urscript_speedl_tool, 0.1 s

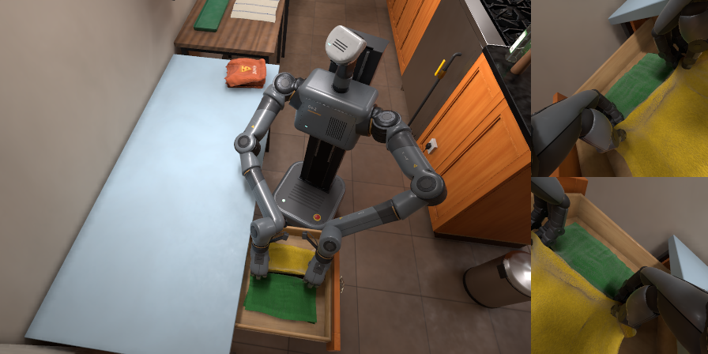R 15 1128 293, 1 99 12, -13 12 -99, 1, tips 20 41 122, 25 59 125, 6 57 124, -13 52 121. L 196 1124 267, 2 99 11, 36 -11 93, 2, tips 15 -41 122, 25 -59 125, 6 -60 125, -13 -53 121. Base. Camera 1841, 2 84 54, 100 -2 0

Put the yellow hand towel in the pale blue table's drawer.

speedl(in_tool([-0.006, 0.029, 0.024, 0.00, 0.00, 0.00]), a=5) # right
rq_move(255) # right
set_thumb([0.000, 0.000, 0.000]) # right
set_index([0.000, 0.000, 0.000]) # right
set_middle([0.000, 0.000, 0.000]) # right
set_ring([0.000, 0.000, 0.000]) # right
speedl(in_tool([-0.011, -0.032, 0.013, 0.08, -0.05, -0.01]), a=5) # left
rq_move(255) # left
set_thumb([0.000, 0.000, 0.000]) # left
set_index([0.000, 0.000, 0.000]) # left
set_middle([0.000, 0.000, 0.000]) # left
set_ring([0.000, 0.000, 0.000]) # left
set_base([0.000, 0.000, 0.00])
